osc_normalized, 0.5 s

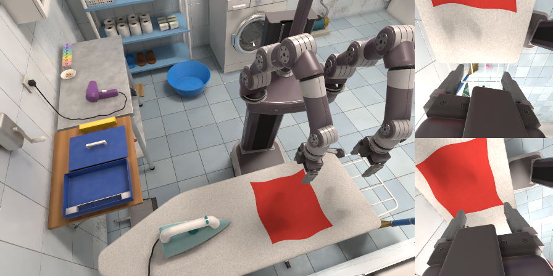R 468 -96 268, 0 0 -100, -100 5 -1, 88. L 474 139 265, 0 0 -100, -100 3 0, 88. Base. Camera 849 -496 1118, -56 6 -82, 14 99 -2

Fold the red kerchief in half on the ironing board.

[0.001, -0.003, -0.001, 0.000, 0.000, 0.000, -0.87, 0.001, -0.003, 0.000, 0.000, 0.000, 0.000, -0.87, 0.255, -0.832, 0.130]
